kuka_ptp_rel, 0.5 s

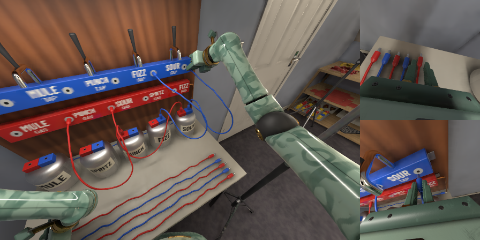R joints 75 8 -30 66 69 -83 -147, 718 -61 396, 66 49 -57, 45 -86 -22, 14. L joints 67 65 -124 125 100 -132 65, 150 447 51, -36 70 -61, 89 46 0, 20. Torso joints 373. Base. Camera 136 -1 614, 72 -1 -69, -2 -100 0

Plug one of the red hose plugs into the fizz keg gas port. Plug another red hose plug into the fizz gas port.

R: GRIP(0.0)
